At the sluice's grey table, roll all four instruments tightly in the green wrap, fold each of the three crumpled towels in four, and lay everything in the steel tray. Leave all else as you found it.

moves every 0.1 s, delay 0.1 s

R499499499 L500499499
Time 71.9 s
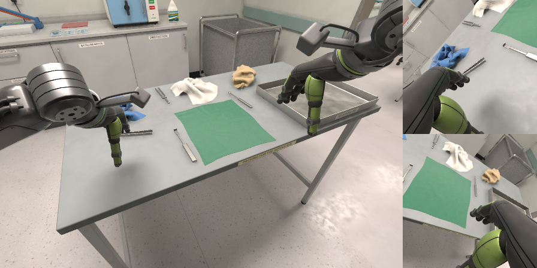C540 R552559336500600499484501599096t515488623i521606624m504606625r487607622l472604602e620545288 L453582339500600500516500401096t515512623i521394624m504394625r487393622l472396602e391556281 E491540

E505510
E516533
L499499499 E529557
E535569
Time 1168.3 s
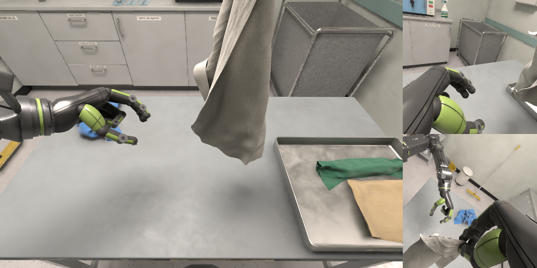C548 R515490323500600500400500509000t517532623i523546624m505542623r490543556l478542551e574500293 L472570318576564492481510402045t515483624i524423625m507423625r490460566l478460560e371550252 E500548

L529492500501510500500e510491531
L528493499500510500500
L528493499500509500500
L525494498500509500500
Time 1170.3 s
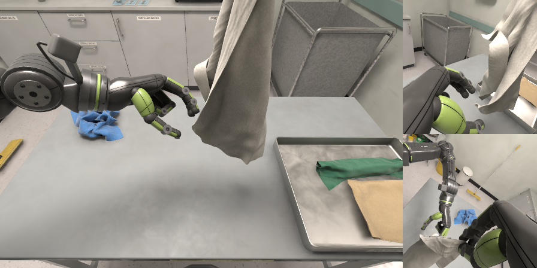C548 R515490323500600500400500509000t517532623i523546624m505542623r490543556l478542551e574500292 L494565317571564471454510412045t515483624i524423625m507423625r490460566l478460560e381544276 E500548

hold
hold
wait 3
L503500498
L505502497
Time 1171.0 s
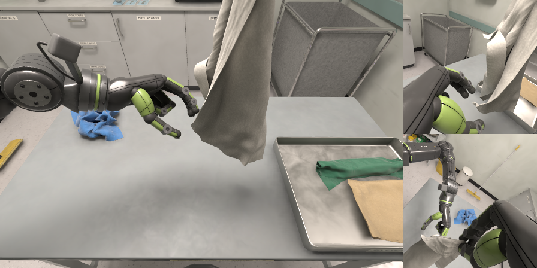C548 R515490323500600500400500509000t517532623i523546624m505542623r490543556l478542551e574500292 L494565317571564471454510412045t515483624i524423625m507423625r490460566l478460560e381544276 E500548

L506503496
L507504496
L508505496
L509505496
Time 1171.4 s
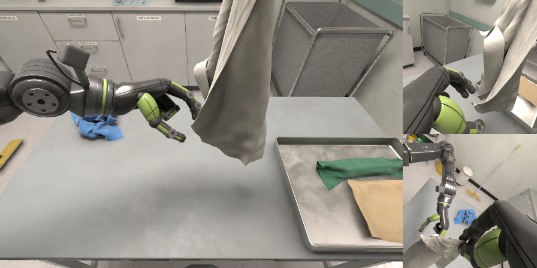C548 R515490323500600500400500509000t517532623i523546624m505542623r490543556l478542551e574500292 L496567316571564471454510412045t515483624i524423625m507423625r490460566l478460560e381543278 E500548

L509505496
L508504496
L506504496
L504502497
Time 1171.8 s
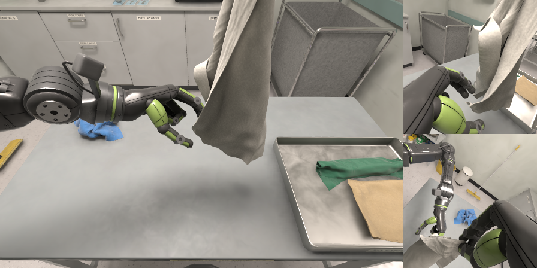C548 R515490323500600500400500509000t517532623i523546624m505542623r490543556l478542551e574500292 L499569315571564471454510412045t515483624i524423625m507423625r490460566l478460560e383543280 E500548

L503501498
hold
hold
hold
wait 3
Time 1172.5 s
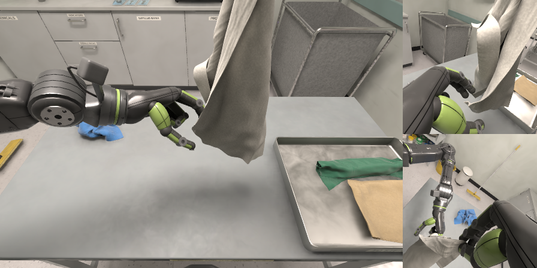C548 R515490323500600500400500509000t517532623i523546624m505542623r490543556l478542551e574500292 L500570315571564471454510412045t515483624i524423625m507423625r490460566l478460560e384543281 E500548

hold
L501498498t500495500i500504500m500505500
hold
L501499499t500495500i500504500m500505500
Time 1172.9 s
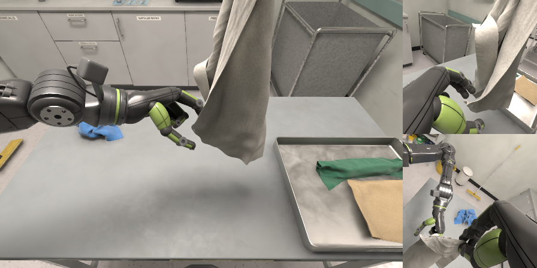C548 R515490323500600500400500509000t517532623i523546624m505542623r490543556l478542551e574500292 L500570314571564471454510412041t515481624i524425625m507425625r490460566l478460560e384543281 E500548

Lt500496500i500504500m500505500
Lt500496500i500504500m500505500
Lt500496500i500504500m500505500
Lt500496500i500504500m500505500
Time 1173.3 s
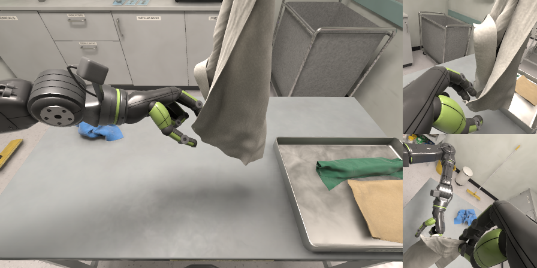C548 R515490323500600500400500509000t517532623i523546624m505542623r490543556l478542551e574500292 L500570315571564471454510412030t515476624i524430625m507432625r490460566l478460560e384543281 E500548

Lt500496500i500504500m500505500
Lt500496500i500504500m500505500
Lt500495500i500504500m500505500
Lt500495500i500504500m500505500
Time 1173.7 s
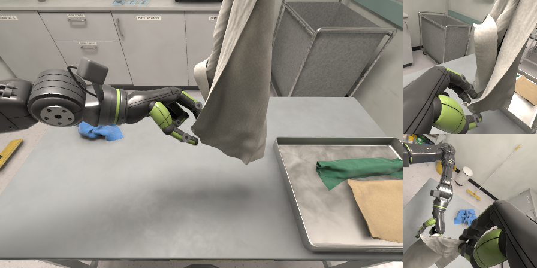C548 R515490323500600500400500509000t517532623i523546624m505542623r490543556l478542551e574500292 L500570315571564471454510412020t515472625i524435625m507438625r490460566l478460560e384543281 E500548

Lt500495500i500504500m500505500
Lt500495500i500504500m500505500
Lt500495500i500504500m500505500
Lt499495500i500504500m500505500
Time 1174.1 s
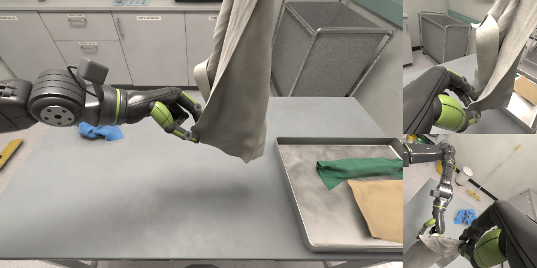C548 R515490323500600500400500509000t517532623i523546624m505542623r490543556l478542551e574500292 L500570315571564471454510412009t516466625i524440625m507444625r490460566l478460560e384543281 E500548

Lt499495500i500504500m500505500
Lt500495500i500504500m500506500
Lt500495500i500505500m500506500
Lt500493499i500505500
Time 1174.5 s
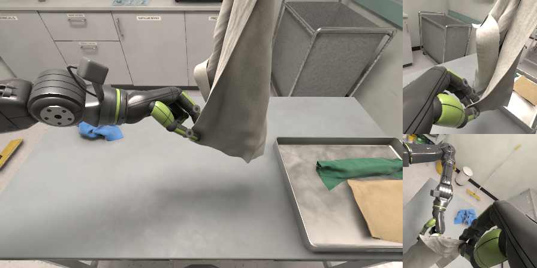C548 R515490323500600500400500509000t517532623i523546624m505542623r490543556l478542551e574500292 L500570315571564471454510412001t515462625i524445625m507449626r490460566l478460560e384543281 E500548

Lt500491499i500505500
Lt500496498i500505499m499503498
Lt500496498i500505499
Lt501485495i498504498m498509495r500500499l501500499
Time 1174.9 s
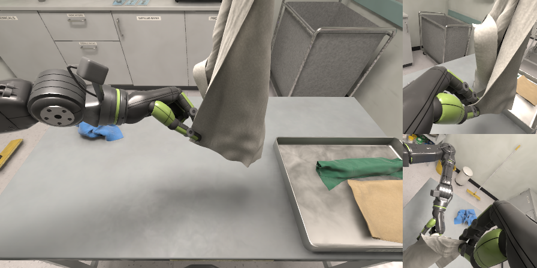C548 R515490323500600500400500509000t517532623i523546624m505542623r490543556l478542551e574500292 L500570315571564471454510412000t515462626i524450625m507449627r490460566l478460560e384543281 E500548

Lt502474491i497507497m498513493r500500497l501500498
Lt504465485i496511494m498517490l501500497
Lr500500497
Lr500500497l501500498
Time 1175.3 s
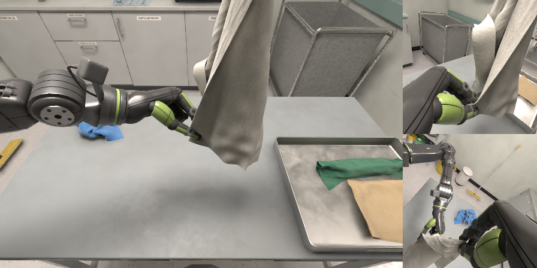C548 R515490323500600500400500509000t517532623i523546624m505542623r490543556l478542551e574500292 L500570315571564471454510412000t515459625i525451625m506450627r490460563l479460557e384543281 E500548

Lr500500497l500500498
Li494511495r500500497l500500498
Lr500500497l500500498
Ll500499498
Lr500499498l500499498
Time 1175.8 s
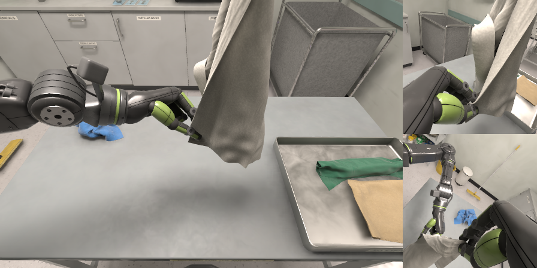C548 R515490323500600500400500509000t517532623i523546624m505542623r490543556l478542551e574500292 L500570315571564471454510412000t514458625i524450625m506450626r490460560l479460554e384543281 E500548

Lr500499498l500499498
Li497513494l500499498
Lr499499499
hold
Li494510495r500499499
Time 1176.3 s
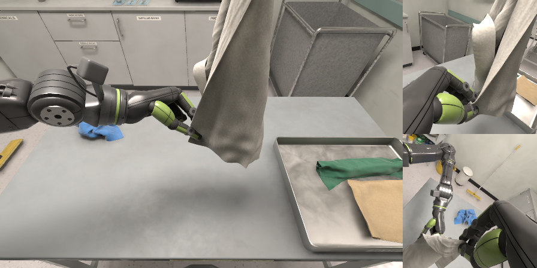C548 R515490323500600500400500509000t517532623i523546624m505542623r490543556l478542551e574500292 L500570315571564471454510412000t515458625i526451625m506450626r490459557l478459551e384543281 E500548

Lr500498499
hold
hold
Li495512494
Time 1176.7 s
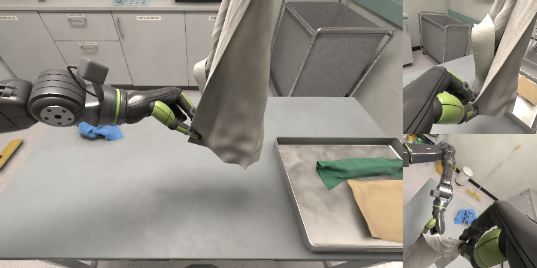C548 R515490323500600500400500509000t517532623i523546624m505542623r490543556l478542551e574500292 L500570315571564471454510412000t514458625i525451625m506450626r490457556l478458551e384543281 E500548

hold
hold
hold
R502500499500502500500 L498498499501499501500i499515494e498496497
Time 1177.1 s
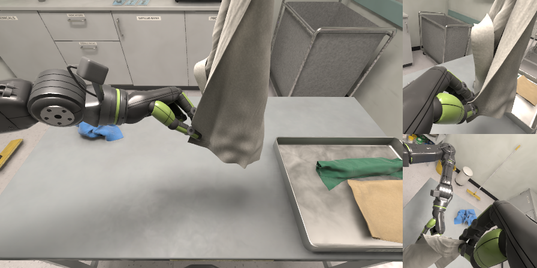C548 R515490323500600500400500509000t517532623i523546624m505542623r490543556l478542551e574500292 L500570315571564471454510412000t514457625i521448625m505451626r490457556l478458551e384543281 E500548

R503501498500504500500 L495496499501498502500e498494495
R505502497500508500500 L491494498502497503500
R506503497500511501500 L487492498503495504500
R507505496500513501500 L484489499503493505500
